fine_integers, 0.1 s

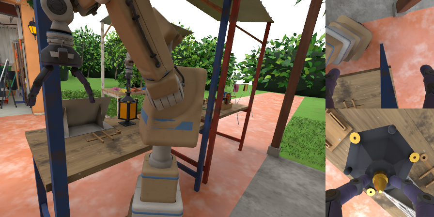R 310 -649 320, 0 0 -100, 0 100 0, 30, tips 0 -24 146, 0 23 147. L 316 283 406, 0 0 -100, 82 57 0, 126, tips 0 75 146, 0 -74 147. Base. Camera 47 732 515, -4 -97 -24, -100 2 9
30972,-64856,32041,49,-31408,-9,3039,0,-2361,14570,0,2337,14664,31559,28327,40626,14504,27847,17,12610,0,7497,14619,0,-7403,14656,0,0,0

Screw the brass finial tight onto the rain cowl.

30915,-64862,32038,7776,-30421,-26,2984,0,-2369,14568,0,2327,14670,31546,28310,40632,14503,27845,-6,12610,0,7505,14615,0,-7402,14657,-1,2,0
